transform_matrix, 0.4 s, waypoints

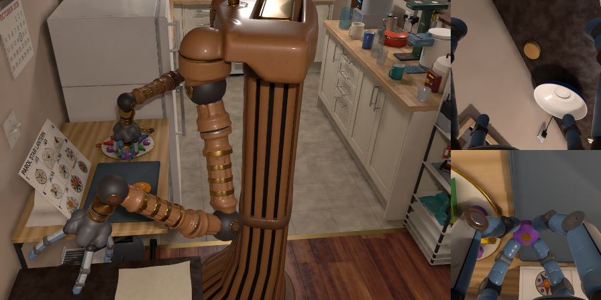R 554 -158 76, 13 -4 -99, 56 83 4, 31, tips 0 -25 178, 25 0 178, 0 26 178, -25 -1 178. L 414 627 245, 52 12 -85, -69 -53 -50, 195, tips 0 110 179, 110 0 179, 0 -110 179, -110 0 179. Base. Camera -169 1426 1192, 13 -83 -55, -99 -16 0
right matrix: -0.821 0.556 0.130 0.554 0.556 0.830 -0.042 -0.158 -0.132 0.038 -0.991 0.076; gripper: 0.031; thumb: 0.000 -0.025 0.178; index: 0.025 0.000 0.178; middle: 0.000 0.026 0.178; ring: -0.025 -0.001 0.178
left matrix: 0.507 -0.689 0.517 0.414 -0.841 -0.526 0.123 0.627 0.187 -0.498 -0.847 0.245; gripper: 0.195; thumb: 0.000 0.110 0.179; index: 0.110 0.000 0.179; middle: 0.000 -0.110 0.179; ring: -0.110 0.000 0.179
base: 0.000 0.000 0.000

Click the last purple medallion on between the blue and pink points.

right matrix: -0.750 0.428 0.505 0.574 0.339 0.903 -0.262 -0.258 -0.568 -0.026 -0.823 0.120; gripper: 0.016; thumb: 0.000 -0.005 0.166; index: -0.003 0.000 0.160; middle: 0.000 -0.004 0.160; ring: 0.005 0.000 0.160
left matrix: 0.507 -0.689 0.517 0.413 -0.841 -0.526 0.125 0.627 0.186 -0.498 -0.847 0.246
